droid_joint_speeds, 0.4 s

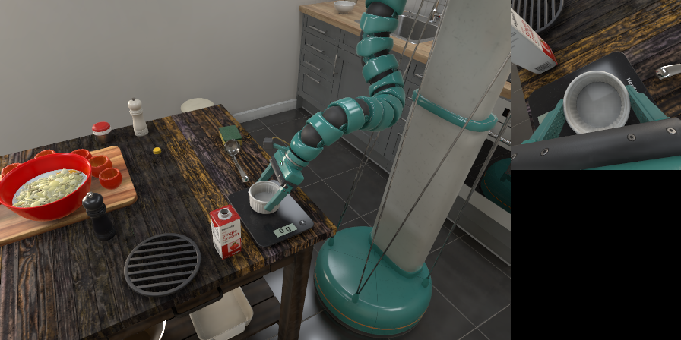R joints -17 5 -23 25 -63 -26 22, 633 24 60, 57 -14 -81, -25 -97 0, 88. Torso joints 830. Camera 978 631 702, -36 -69 -62, -89 46 0

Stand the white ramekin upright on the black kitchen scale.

[0.02, 0.00, 0.01, -0.01, 0.02, 0.01, 0.02, 0.25, 0.000]
